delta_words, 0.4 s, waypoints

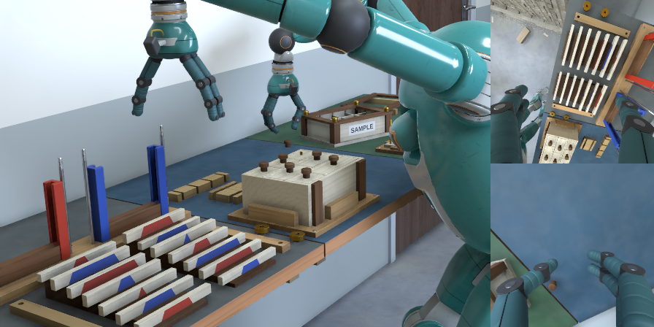R 86 505 2185, 0 100 -1, -92 -1 -39, 43, tips 0 -30 145, 12 30 147, -12 30 147. L -128 270 1328, 1 100 0, -92 1 39, 126, tips 0 75 145, 12 -74 147, -12 -74 147. Base. Camera 598, -1 27 96, 100 5 0

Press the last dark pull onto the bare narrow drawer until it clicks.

R right 14 down 27 away 107 cw 30 open 1t500500500i500501500m500500500 L right 0
